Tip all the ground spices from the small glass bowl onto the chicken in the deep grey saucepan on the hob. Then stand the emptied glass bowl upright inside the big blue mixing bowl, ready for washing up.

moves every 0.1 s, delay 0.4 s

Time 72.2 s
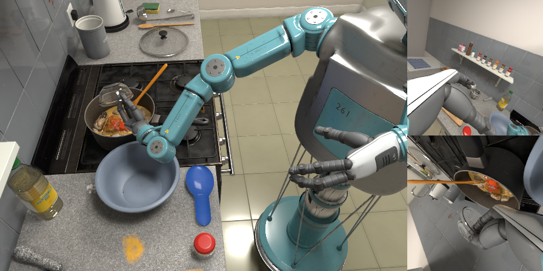C551 R436673433458435563444574537000t514540624i520551625m506553625e510653437 L547616337425544549555502583096t515512623i521394624m504394625e634642291

R500495502482504506500
R500495501482504507500
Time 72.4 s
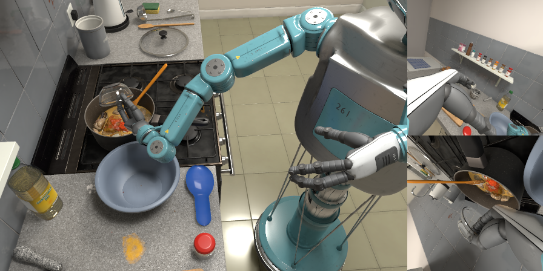C551 R436673433458435563443574537000t514540624i520551625m506553625e510653437 L547616337425544549555502583096t515512623i521394624m504394625e634642291

R501496500482504506500e495488502
R502496497482504506500
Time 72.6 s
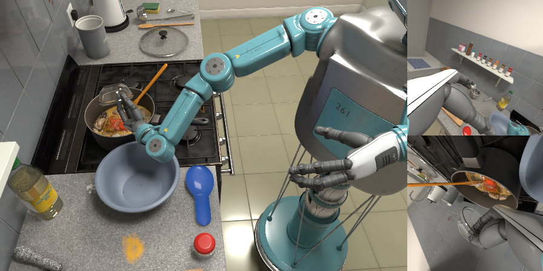C551 R436673434460440569442575532000t514540624i520551625m506553625e510652437 L547616337425544549555502583096t515512623i521394624m504394625e634642291

R503496495482504506500
R504496493482504506500
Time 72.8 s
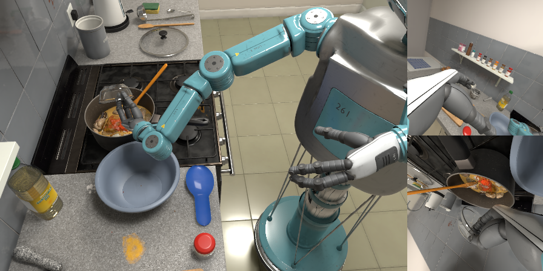C551 R436672434465448578440576523000t514540624i520551625m506553625e509650437 L547616337425544549555502583096t515512623i521394624m504394625e634642291

R505496491482504506500
R505497489482504507500
